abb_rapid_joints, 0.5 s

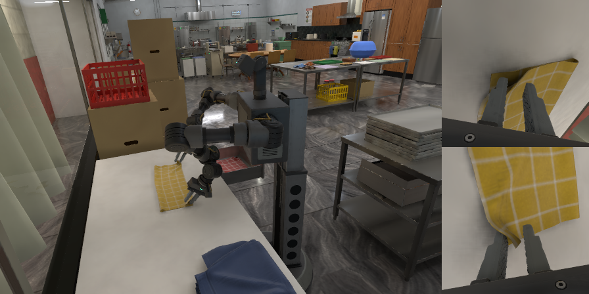R joints 88 64 -122 121 -22 -28 24, 507 -317 829, 54 29 -79, 80 12 59, 20. L joints 96 2 -137 136 -74 -60 144, 438 141 828, 60 -12 -79, 80 12 59, 20. Torso joints 704. Base. Camera 367 1302 1604, -8 -91 -40, -99 11 -5
T_ROB_R: MoveAbsJ [88.5,64.3,-121.7,121.0,-21.9,-28.2,24.3], vmax, fine, tool0;
T_ROB_R: g_MoveTo 20.3;
T_ROB_L: MoveAbsJ [96.0,1.9,-137.4,135.7,-73.8,-60.4,143.6], vmax, fine, tool0;
T_ROB_L: g_MoveTo 20.4;
Set_torso [703.6];
Set_base [0.0,0.0,0.0];

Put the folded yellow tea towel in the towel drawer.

T_ROB_R: MoveAbsJ [90.2,67.7,-122.2,124.8,-24.4,-28.3,24.8], vmax, fine, tool0;
T_ROB_R: g_MoveTo 23.9;
T_ROB_L: MoveAbsJ [99.7,-10.0,-145.0,140.4,-74.7,-60.5,161.4], vmax, fine, tool0;
T_ROB_L: g_MoveTo 24.0;
Set_torso [705.2];
